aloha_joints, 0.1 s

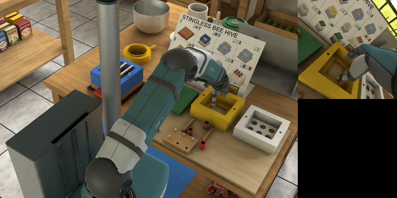R joints -87 54 77 10 0, 77 709 91, 0 3 -100, 5 100 3, 62, tips 15 8 124, 21 86 125, 4 86 125. Torso joints 708. Base. Camera 407 -406 1053, -39 65 -66, 84 54 4
[-1.526, 0.946, 1.340, 0.180, 0.003, 0.65, 0.015, 0.008, 0.124, 0.021, 0.086, 0.125, 0.004, 0.086, 0.125, 0.708, 0.000, 0.000, 0.000]

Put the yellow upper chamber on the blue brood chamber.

[-1.528, 0.974, 1.318, 0.186, 0.003, 0.65, 0.015, 0.008, 0.124, 0.021, 0.086, 0.125, 0.004, 0.085, 0.125, 0.708, 0.000, 0.000, 0.000]
